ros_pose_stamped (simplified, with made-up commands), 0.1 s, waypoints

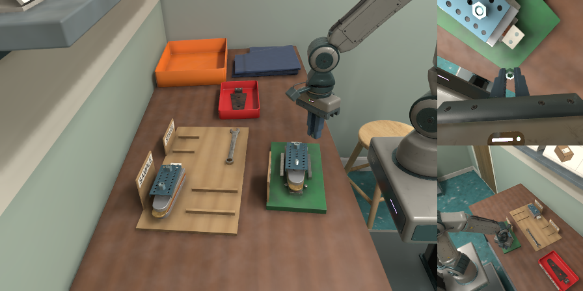R 364 -15 64, 1 0 -100, 62 -78 0, 13. Base. Camera 525 823 617, 11 -81 -58, -99 -8 -7
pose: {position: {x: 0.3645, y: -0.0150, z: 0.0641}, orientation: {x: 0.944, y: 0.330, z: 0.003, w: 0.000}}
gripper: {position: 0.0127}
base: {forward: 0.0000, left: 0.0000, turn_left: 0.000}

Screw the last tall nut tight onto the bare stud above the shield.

pose: {position: {x: 0.3741, y: 0.0064, z: 0.1197}, orientation: {x: 0.808, y: 0.588, z: 0.002, w: 0.001}}
gripper: {position: 0.0074}
base: {forward: 0.0002, left: 0.0000, turn_left: 0.000}
